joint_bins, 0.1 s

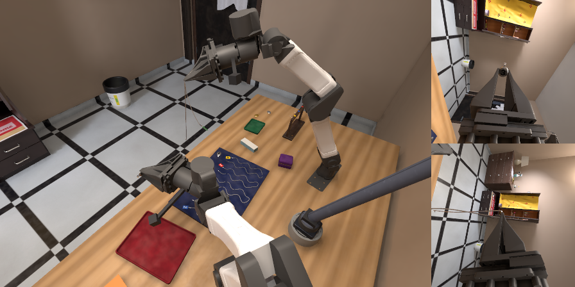R joints 43 29 26 52 83 81, 413 115 448, 61 74 -29, 9 30 95, 0. L joints 21 -31 156 -33 123 -88, 397 308 231, 98 21 -3, 3 1 100, 18. Camera -23 472 737, 50 -54 -68, -72 -69 2

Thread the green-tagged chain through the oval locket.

127 126 132 110 128 133 0 140 128 128 128 127 128 54
